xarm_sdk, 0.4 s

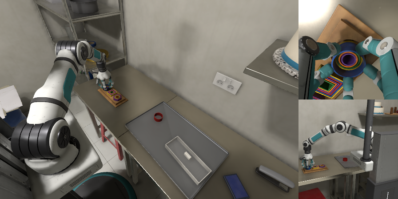R 496 542 853, 0 0 -100, 96 -27 0, 49, tips 0 -32 146, 30 -10 146, 19 27 146, -20 27 146, -31 -10 146. Base. Camera 140 -377 1595, 49 54 -69, 76 -65 3
arm.set_servo_cartesian([496.1, 541.6, 852.5, -179.9, 0.0, 74.1])
arm.set_gripper_position(264)
arm.move_thumb(0.0, -31.6, 146.2)
arm.move_index(30.5, -10.1, 145.9)
arm.move_middle(19.4, 26.6, 145.8)
arm.move_ring(-19.5, 26.7, 145.8)
arm.move_little(-30.6, -9.9, 146.0)
base.move(0.0, 0.0, 0.0)

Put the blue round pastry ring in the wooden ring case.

arm.set_servo_cartesian([495.8, 541.8, 842.5, -179.9, -0.1, 74.1])
arm.set_gripper_position(184)
arm.move_thumb(0.0, -28.1, 144.8)
arm.move_index(25.1, -8.4, 144.1)
arm.move_middle(16.5, 21.9, 144.0)
arm.move_ring(-16.7, 23.1, 144.3)
arm.move_little(-24.9, -8.1, 144.1)
